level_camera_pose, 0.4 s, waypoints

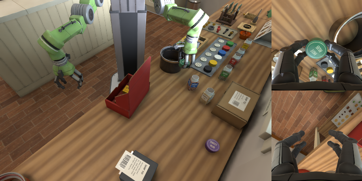R -340 598 538, 0 100 0, 100 0 2, 65, tips 18 -40 146, 18 40 146, -18 40 146, -18 -41 147. L 282 584 690, 0 100 -1, -13 1 99, 42, tips 19 28 147, 18 -30 147, -18 -30 147, -18 28 146. Base. Camera 727, 0 77 64, 100 0 0
R415649385500600500600500502065t500500500i500500500m500500500r500500500 L570646422500600499487501599042t500500500i500500500m500500500r500500500 B500500500

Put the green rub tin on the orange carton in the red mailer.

R415649385500600500600500502066t500499500m500501500 L541652422500600500504500600027t500490497i500515496m500514497r500488497
